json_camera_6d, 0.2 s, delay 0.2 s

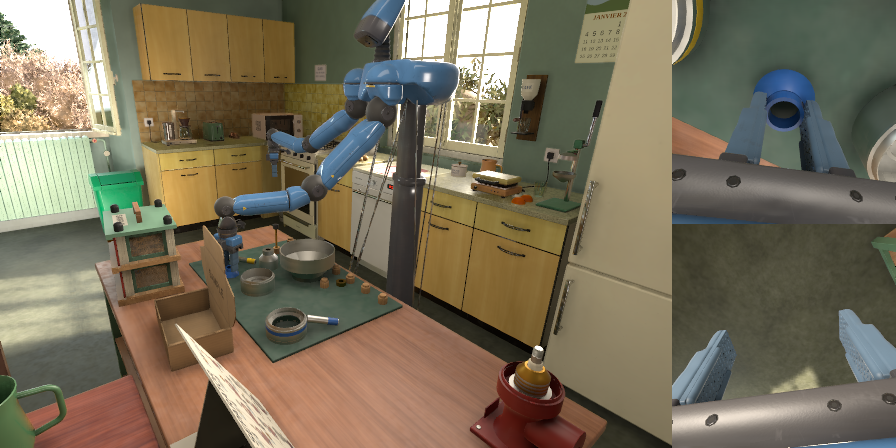R -368 -305 2329, -2 94 34, 15 33 -93, 94. L -383 154 1404, -2 94 33, 86 18 -47, 32. Base. Camera 1453, 2 -94 -34
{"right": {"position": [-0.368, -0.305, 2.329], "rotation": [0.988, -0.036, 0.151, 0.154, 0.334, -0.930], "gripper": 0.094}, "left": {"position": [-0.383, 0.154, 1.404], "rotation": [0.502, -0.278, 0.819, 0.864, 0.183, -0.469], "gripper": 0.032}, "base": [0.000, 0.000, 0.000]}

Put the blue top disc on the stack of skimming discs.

{"right": {"position": [-0.368, -0.306, 2.328], "rotation": [0.988, -0.035, 0.151, 0.154, 0.334, -0.930], "gripper": 0.094}, "left": {"position": [-0.333, 0.114, 1.351], "rotation": [0.466, -0.282, 0.838, 0.884, 0.173, -0.434], "gripper": 0.023}, "base": [0.000, 0.000, 0.000]}
